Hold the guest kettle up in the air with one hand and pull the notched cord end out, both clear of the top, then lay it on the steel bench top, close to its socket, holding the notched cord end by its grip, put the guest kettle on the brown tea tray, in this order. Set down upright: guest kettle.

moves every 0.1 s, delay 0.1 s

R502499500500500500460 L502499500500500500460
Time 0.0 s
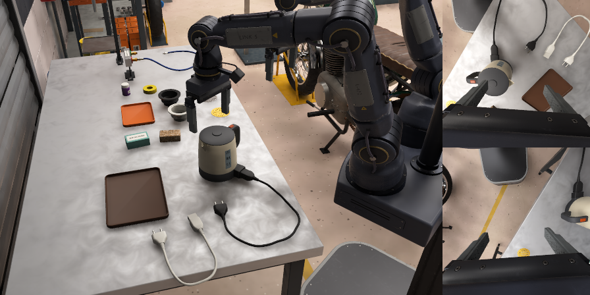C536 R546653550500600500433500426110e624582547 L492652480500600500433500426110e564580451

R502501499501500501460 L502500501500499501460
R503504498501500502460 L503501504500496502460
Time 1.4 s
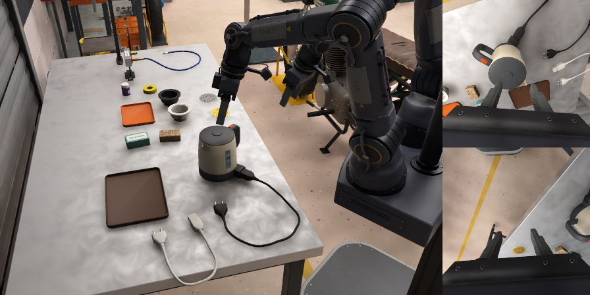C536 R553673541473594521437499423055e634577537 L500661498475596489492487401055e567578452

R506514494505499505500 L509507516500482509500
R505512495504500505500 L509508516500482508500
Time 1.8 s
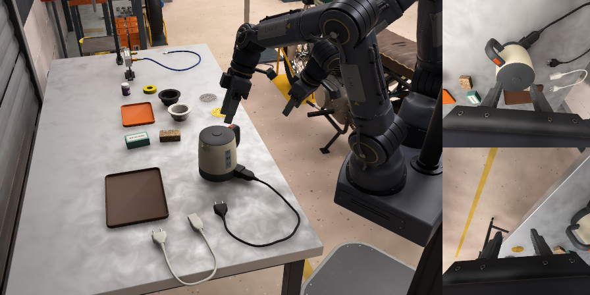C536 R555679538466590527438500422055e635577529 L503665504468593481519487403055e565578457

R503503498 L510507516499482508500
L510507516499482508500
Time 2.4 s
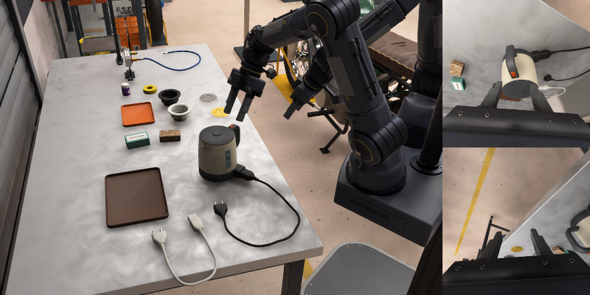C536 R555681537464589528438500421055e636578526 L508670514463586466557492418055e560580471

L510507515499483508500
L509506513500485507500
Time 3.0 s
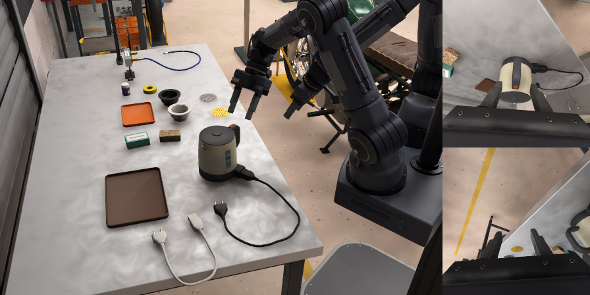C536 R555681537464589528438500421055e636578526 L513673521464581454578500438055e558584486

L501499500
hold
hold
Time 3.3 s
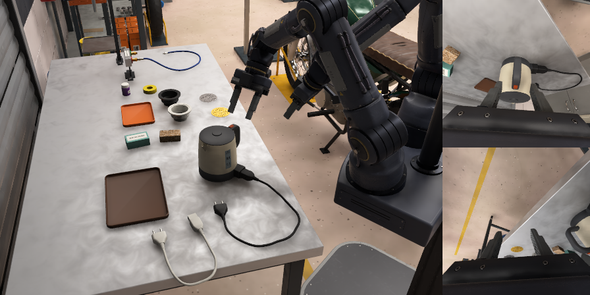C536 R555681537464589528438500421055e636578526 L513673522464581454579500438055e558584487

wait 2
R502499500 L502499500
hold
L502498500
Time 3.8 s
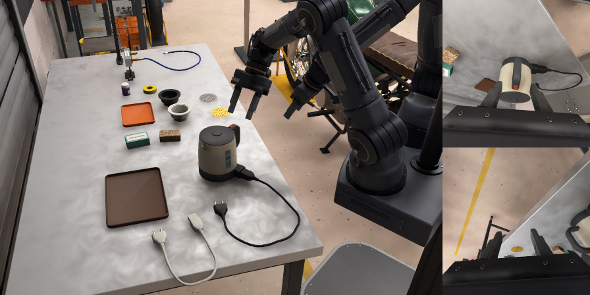C536 R555681537465589528438500421055e636578526 L513673522464581454579500438055e558584487

hold
hold
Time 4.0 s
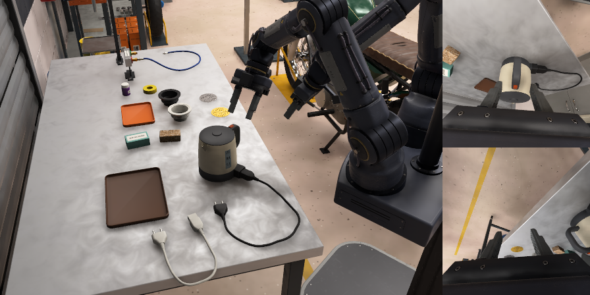C536 R555681537464589528438500421055e636578526 L513673522464581454579500438055e558584487

L500505498
L499512496
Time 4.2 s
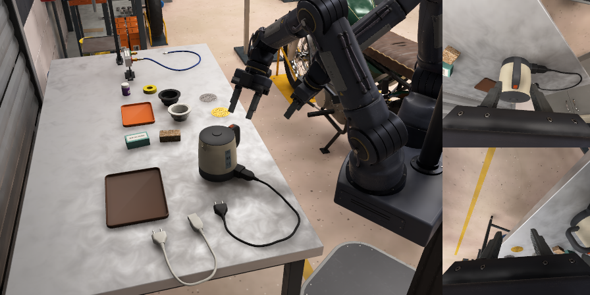C536 R555681537464589528438500421055e636578526 L513673522464581454579500438055e558584487

L496522492
L494529490
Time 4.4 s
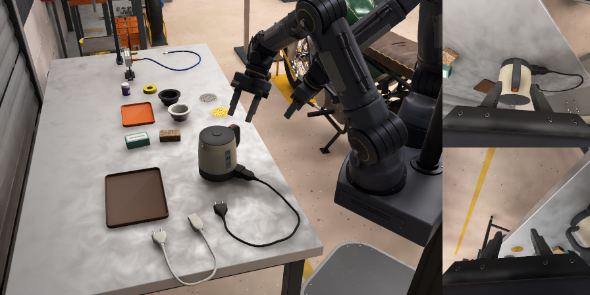C536 R555681537464589528438500421055e636578526 L512676521464581454579500438055e558584487

L492535488
L492537489500501500500e485513510
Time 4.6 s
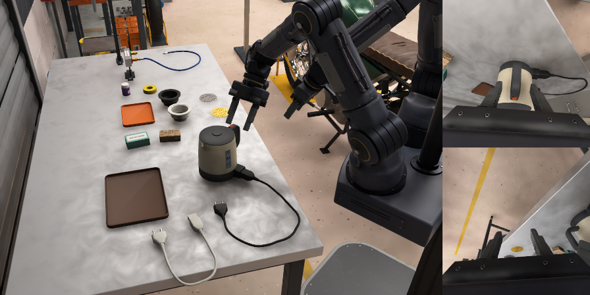C536 R555681537464589528438500421055e636578526 L511683518464581454579500438055e556586489

L493533490e485513509
L495527491
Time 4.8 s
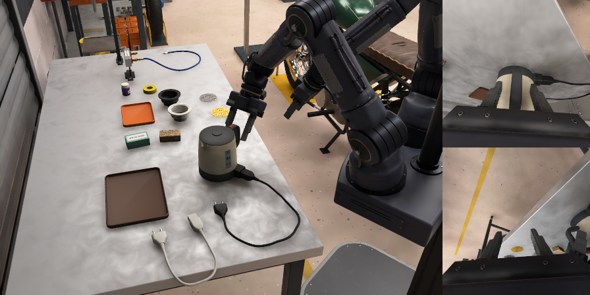C536 R555681537464589528438500421055e636578526 L509691516464581454578500438055e553588491

L497518494
L498511496
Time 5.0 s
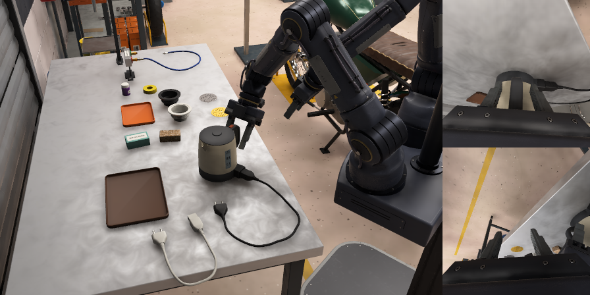C536 R555681537464589528438500421055e636577526 L507697514464581454578500438055e551591493

hold
L501501500
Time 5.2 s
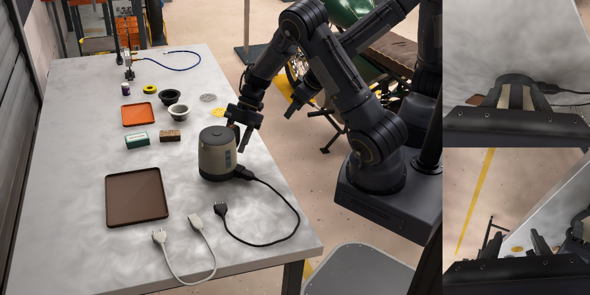C536 R555681537464589528438500421055e636577526 L507699514464581454578500438055e550592494

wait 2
L501499500500500501460
L501499500500500501460
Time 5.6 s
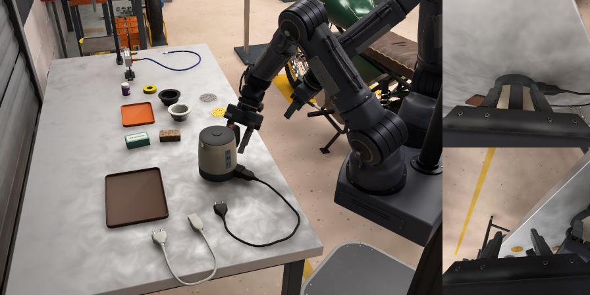C536 R555681537465589528438500421055e636577526 L507699514464581454578500438055e549592494

L501499500500500500460
L501499500500500500460
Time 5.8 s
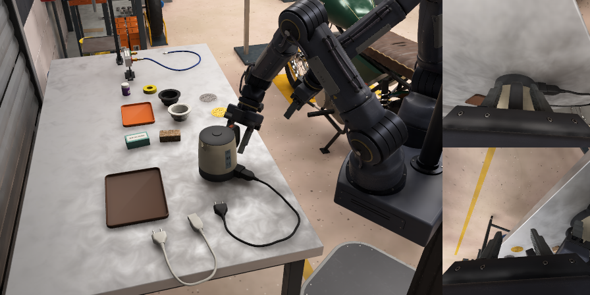C536 R555681537465589528438500421055e636577526 L507699514463581454578500438048e550592494

L501499500500500500467
hold
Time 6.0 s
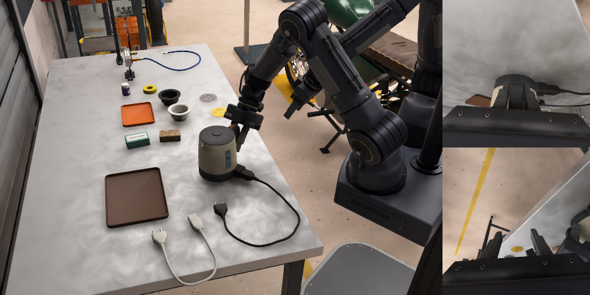C536 R555681537465589528438500421055e636577526 L507699514463581454578500438020e549592494

hold
hold
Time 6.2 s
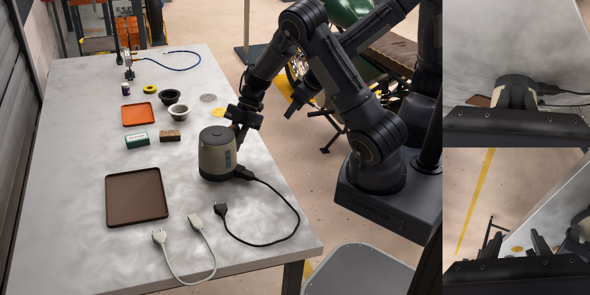C536 R555681537464589528438500421055e636577526 L507699514463581454578500438020e549592494

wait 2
L501492500
L501487500
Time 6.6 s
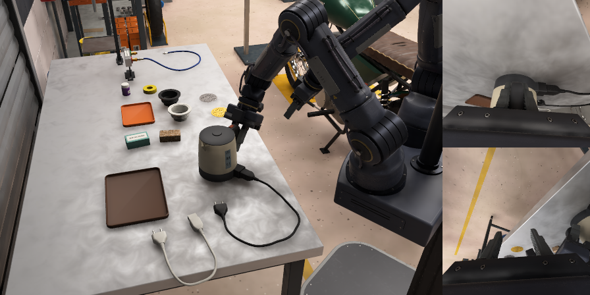C536 R555681537464589528438500421055e636577526 L507699514463581454578500438020e549592494

R502500499e498500508 L501488499
Re496499519 L502493500
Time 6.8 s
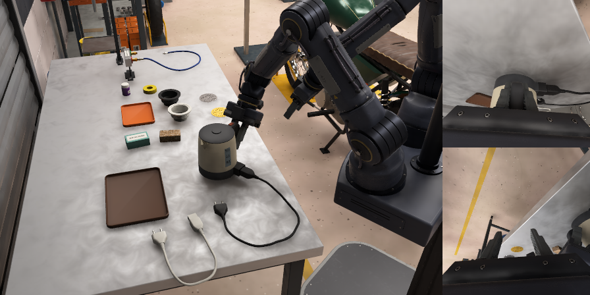C536 R555681537465589528438500421055e636577526 L507696514464582455578500438020e550591492

Re494499525
R501499501e493500526
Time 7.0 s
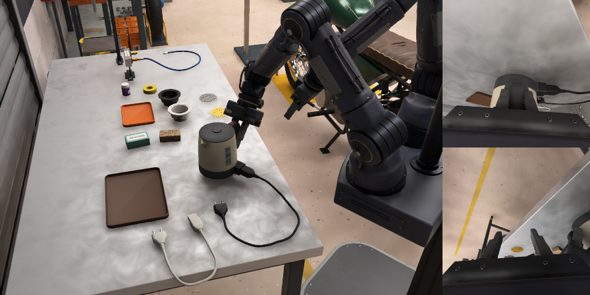C536 R555681537464589528438500421055e635577530 L507696514464582455578500438020e551591492

Re493501527 L501498499498500501500
Re493503528
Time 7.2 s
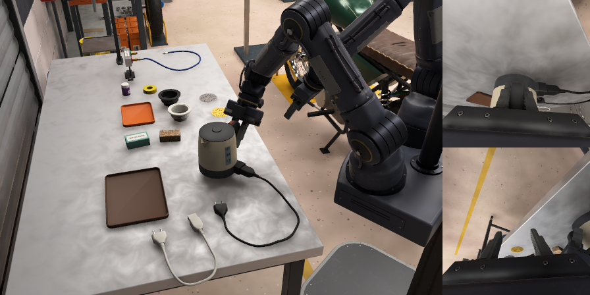C536 R555681537465589528438500421055e634577535 L507696514464581455578500438020e551590492

Re492504527
Re491505527
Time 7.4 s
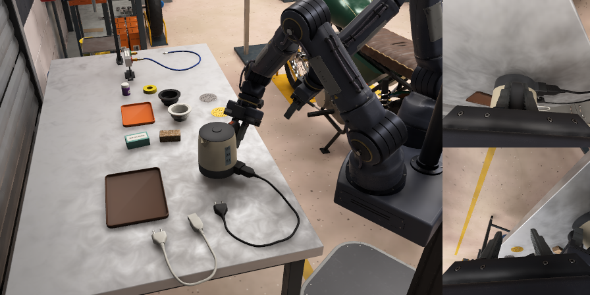C536 R555681537465589528438500421055e633578541 L507696514464581454578500438020e551591492

Re491506527
Re491508527
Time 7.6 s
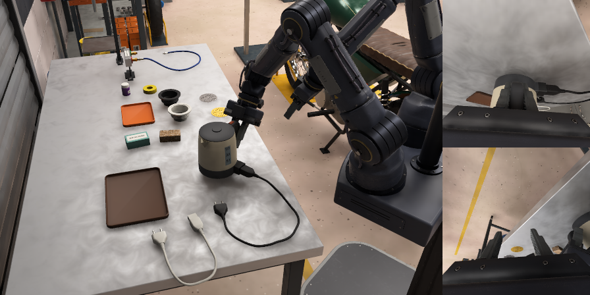C536 R555681537464589528438500421055e631578546 L507696514464581454578500438020e551590492

Re490510528
Re489511528
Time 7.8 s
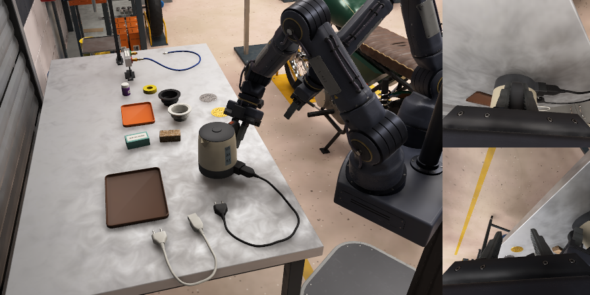C536 R555681537464589528438500421055e630580552 L507696514464581454578500438020e551591492

Re488513528
Re488514528
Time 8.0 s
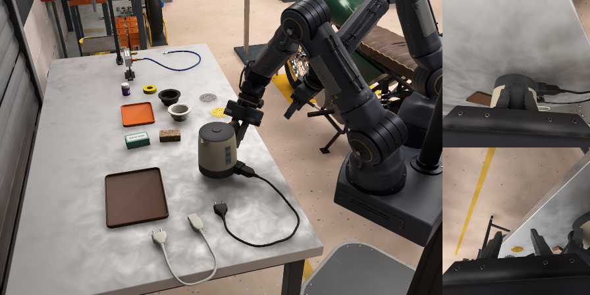C536 R555681537464589528438500421055e628582558 L507696514464581454578500438020e551591492

Re488517528
R499500497e487516521 L500491500
